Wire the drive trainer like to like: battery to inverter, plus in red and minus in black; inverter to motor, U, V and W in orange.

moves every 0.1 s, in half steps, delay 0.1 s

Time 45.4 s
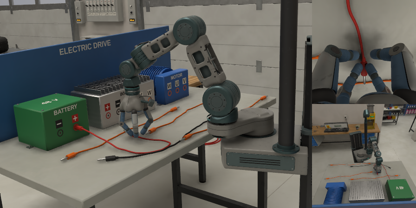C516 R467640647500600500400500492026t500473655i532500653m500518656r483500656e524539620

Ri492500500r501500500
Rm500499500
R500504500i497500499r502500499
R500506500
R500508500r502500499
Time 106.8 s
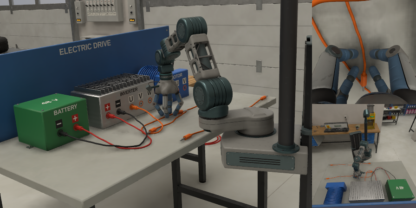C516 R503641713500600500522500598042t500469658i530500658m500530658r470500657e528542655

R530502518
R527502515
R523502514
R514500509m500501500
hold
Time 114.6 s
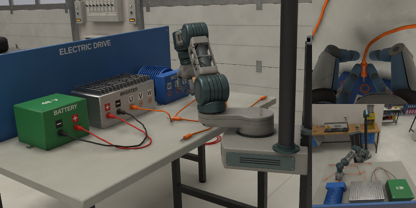C516 R533631768515596522401516495027t500474654i529500651m500519657r480500657e534550684

R480498516
R485500514
R485500512
R485500512
R488500511
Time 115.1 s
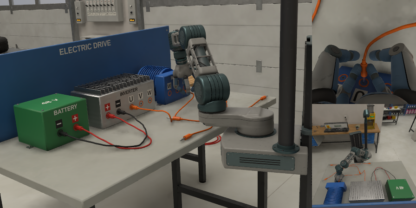C516 R528631771515597522402517494027t500474654i529500651m500519657r480500657e531553689

hold
hold
R500498500
hold
R500500500502498501500
R501502503508496509500
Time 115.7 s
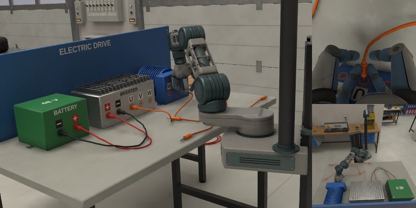C516 R527631773515597522402516494027t500474654i529500651m500520657r481500657e531554690

R501502503515494518500
R499502502520492523500
R497502503522490524500
R494502506522490524500
R489500509522492524500
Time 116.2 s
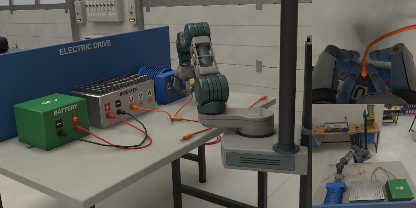C516 R527632773500594534401504490027t500474654i529500651m500519657r481500656e537550683

R484498511518492521500e519500481
R485500514512494515500
R480498516
R478500520503498503500
R476500522
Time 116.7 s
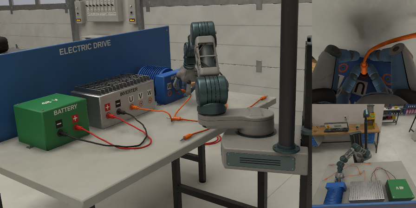C516 R525632775485589544402491485027t500474654i529500651m500519657r481500656e541549680

R479500518
R482500515
hold
hold
R494500504
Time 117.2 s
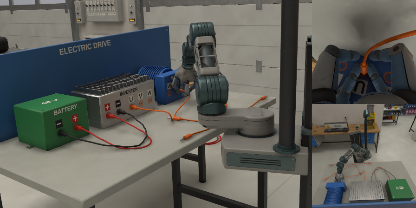C516 R523632776485589544402491485027t500474654i529500651m500519657r481500656e540550681

R503500497
R506500496
hold
hold
Rt500501500i503500501m500460472r539500472
Ri501500500m500485493r515500493
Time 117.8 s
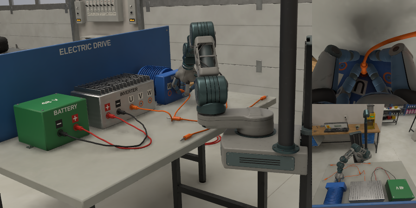C516 R524632776484588545402491484027t500474654i529500651m500520657r480500657e541549680

R503498497t500501500i498500500m500499500r501500500
R501496496t500502500i494500499m500499500r501500500
R501492496i492500499m500498499r502500499
R505476491i492500499
R511458478
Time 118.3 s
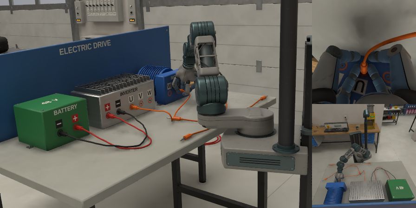C516 R524631775484588544402491484028t500476654i524500651m500523659r477500658e541549679

R513442454494500498500m500496498
R509436429486498497500t500497502i504500504m500509500r491500500
R499440409482494498500t500495502i507500505
R494452397482490498500t500495502i508500505r491500500
R490464391486488497500i506500503m500504500r496500500
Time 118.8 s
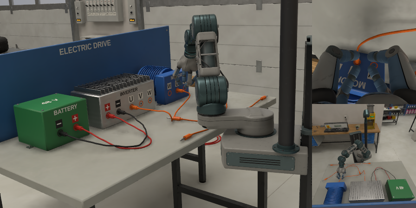C516 R526617759484592537402491482036t500473656i525500654m500527657r473500657e542541667

R485474387491488497500t500498501i504500502m500502500
R481480386492486497500i503500502
R480486384494486498500t500499501
R479492386496484501500
R477496385496484501500
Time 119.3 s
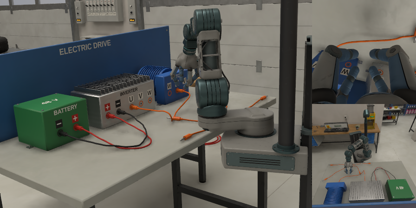C516 R522611730482594530405491471042t500470657i531500657m500530657r470500657e542534644

R477500385494484500500
R477504387494484498500
R475510391496484499500
R477516399496484499500
R482520422496488499500
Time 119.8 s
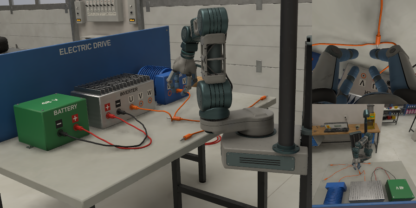C516 R516612701478594525410490458042t500470658i531500658m500530657r470500657e544533619

R487520449496492499500
R493514477
hold
R500500500
hold
hold
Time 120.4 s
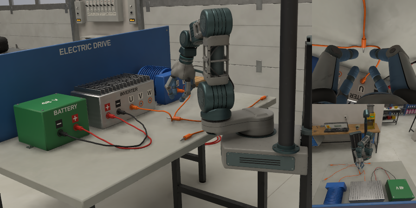C516 R514615692478595522412490454042t500470658i531500658m500530657r470500657e546533611

R505510504495502496500
R510522508490502492500
R513534511482504484500
R511542510478506478500
R509558511474508477500
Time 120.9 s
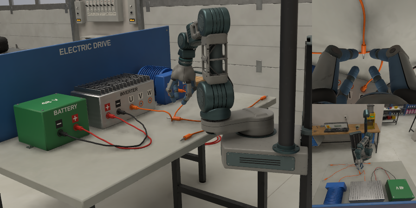C516 R516620693486598513410493457042t500470658i531500658m500530657r470500657e545533617

R507572511476506477500
R506576506484504484500
R506570502
R504554499
R502538501
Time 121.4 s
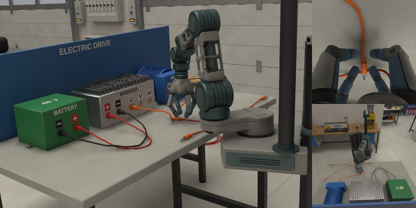C516 R518638694500600499408500461042t500470658i531500658m500530657r470500657e538535636

R492520504
R487508506
R490500505
R496500501
hold
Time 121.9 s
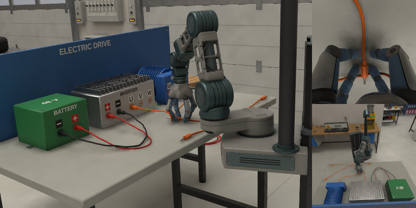C516 R517642695500600500408500461042t500470658i531500658m500530657r470500657e537536639

hold
hold
Rt500512500i488500500m500488500r511500500
R500502500
Rt500512500i488500500m500488500r511500500
Rt500505497i491500495m500490495r509500496
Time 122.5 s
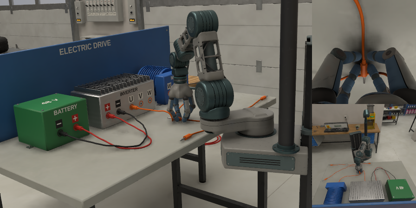C516 R517642695500600500408500461024t500480658i521500658m500522658r477500658e537536639

Rt500521488i470500481m500467480r533500481
Rt500531479i458500466m500452463r547500464
Rt500531478i459500464m500449457r550500458
Rt500529479
hold
Ri461500465
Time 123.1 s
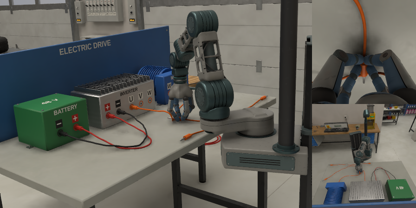C516 R517642695499600500408500461014t500487655i511500653m500520657r480500657e537536639

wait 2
Rt500497497i496500494
Rt500488496i509500499
Rt500488496i509500499
Rt500483500i509500499m500451458
Rt500494504i509500499
Rt500500504i510500500
